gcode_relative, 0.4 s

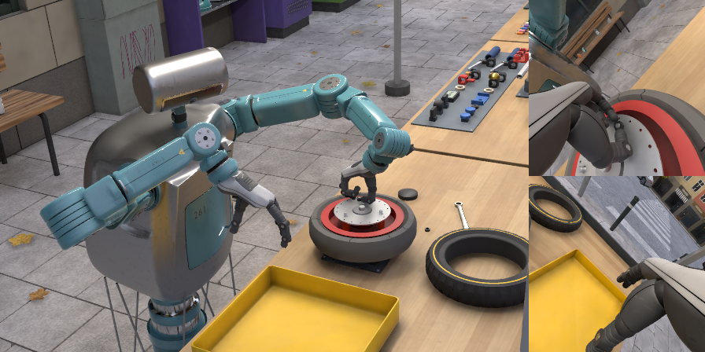R 447 -262 266, 0 0 -100, 100 0 0, 96, tips 15 -12 123, 21 106 124, 4 106 125. L 492 181 116, 0 0 -100, 98 -21 0, 8, tips 18 -31 106, 18 -63 108, 6 -43 74. Base. Camera 1081 -1378 1020, -43 79 -44, 89 45 -8

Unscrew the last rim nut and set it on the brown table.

T2 G91 G1 X0.8 Y0.4 Z0.1 A0.1 B-0.1 C15.4 S5.3
T2 M100 (thumb) -0.1 4.1 0.2
T2 M100 (index) 0.3 0.5 -0.8
